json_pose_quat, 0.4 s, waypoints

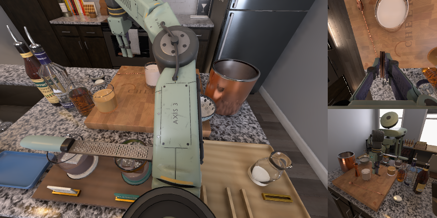R 830 223 189, 16 -1 -99, -98 14 -15, 11. Base. Head 5 45. Camera 237 7 427, 71 6 -71, 9 -100 0
{"arm": {"position": [0.830, 0.223, 0.189], "rotation": [0.057, -0.653, 0.753, -0.053], "gripper": 0.011}, "base": [0.000, 0.000, 0.000], "head": [0.088, 0.784]}

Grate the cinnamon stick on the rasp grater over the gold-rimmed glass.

{"arm": {"position": [0.831, 0.223, 0.189], "gripper": 0.000}, "base": [-0.026, 0.001, 0.000]}
